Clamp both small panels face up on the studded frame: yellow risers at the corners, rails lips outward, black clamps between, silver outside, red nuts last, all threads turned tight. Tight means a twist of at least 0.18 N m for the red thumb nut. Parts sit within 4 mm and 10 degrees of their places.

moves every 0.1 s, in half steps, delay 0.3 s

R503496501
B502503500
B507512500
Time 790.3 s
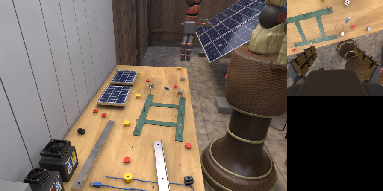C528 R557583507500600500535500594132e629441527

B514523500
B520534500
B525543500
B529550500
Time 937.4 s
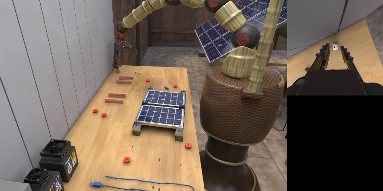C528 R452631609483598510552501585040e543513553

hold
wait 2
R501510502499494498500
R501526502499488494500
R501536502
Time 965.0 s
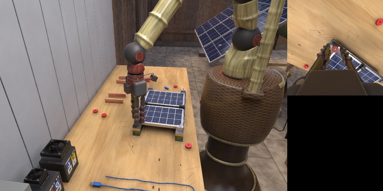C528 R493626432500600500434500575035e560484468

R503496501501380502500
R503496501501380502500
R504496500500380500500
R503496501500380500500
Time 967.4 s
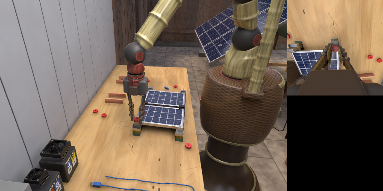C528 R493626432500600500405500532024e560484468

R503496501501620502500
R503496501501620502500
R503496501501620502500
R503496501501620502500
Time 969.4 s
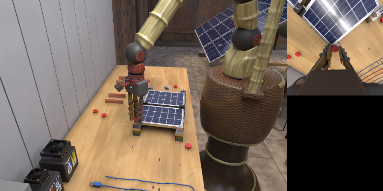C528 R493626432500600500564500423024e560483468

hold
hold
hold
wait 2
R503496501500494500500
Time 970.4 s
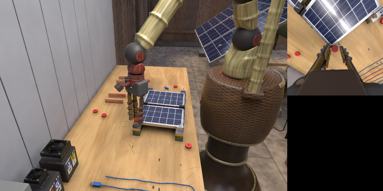C528 R493626432500600500568500426035e560483467

R504496502500382500500
R504496502500380500500
R503496501500380500500
R501496502500380500500
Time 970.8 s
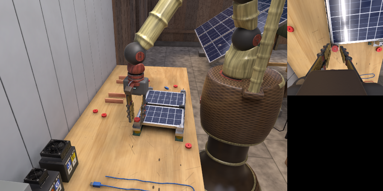C528 R493626432500600500599500486035e560483467

R501496502500380500500
R501496502500380500500
R501496502500380500500
R501496502500380500500
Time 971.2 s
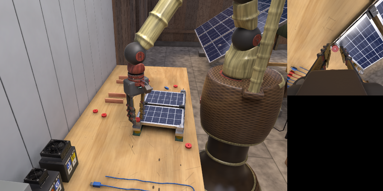C528 R493626432500600500574500568035e560483467

R503496501500380500500
R503496501500380500500
R503496501500380500500
R501496502500380500500
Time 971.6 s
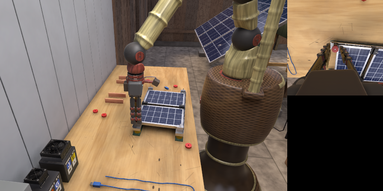C528 R493625432500600500483500599035e560483468

R501496502500380500500
R503496501500380500500
R502496499500380500500
R502496499500380500500
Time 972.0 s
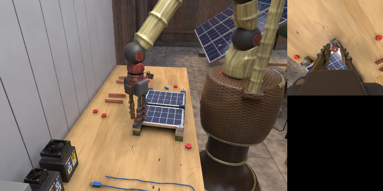C528 R492625432500600500413500549035e560483468

R503496501498380501500
R503496501498380501500
R503496501500380500500
R503496501500380500500
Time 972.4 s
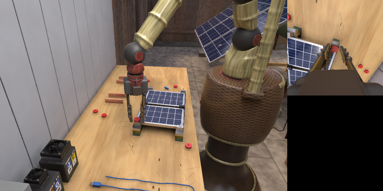C528 R492625432500600500403501474035e559484467

R503496501500380500500
R503496501500384500479
R504496500498400501500
R503496501498428501500
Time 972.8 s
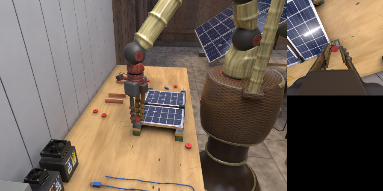C528 R492625432501600500470500405035e560483467

R504496502500484500500
R504496502500540500500
R503496501500582500500
R503496501500604500500
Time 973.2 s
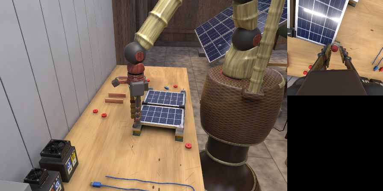C528 R493625432500600500520500402029e560483467

R503496501500612500500
R503496501500614500500
R503496501500614500500
R503496501500614500500
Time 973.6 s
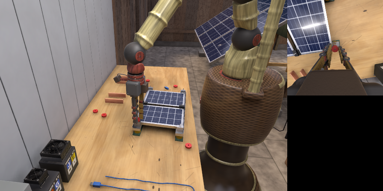C528 R493625432500600500460500408024e560483467

R503496501500614500500
R503496501500612500500
R503496501500612500500
R503496501500612500500
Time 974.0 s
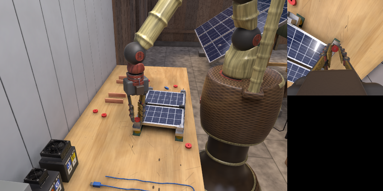C528 R493625432500600500402500479024e560483468

R502496499500596500500
R502496499500574500500
R502496499500544500500
hold
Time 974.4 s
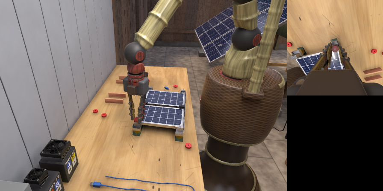C528 R493625432500600500415500553024e560483467

hold
hold
R502496499500528500500
R503496501500558500500
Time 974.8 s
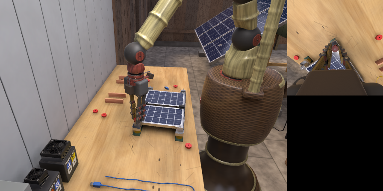C528 R493625432500600500426500568024e560483467

R503496501500586500500
R503496501500602500500
R503496501500594500500
R503496501500576500500
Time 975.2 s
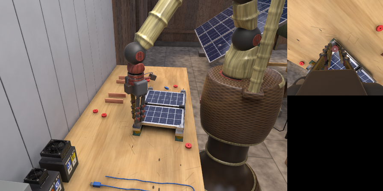C528 R493625432500600500455500589024e560483467

R503496501498546501500
Re497514499
R503496501500508500500
hold
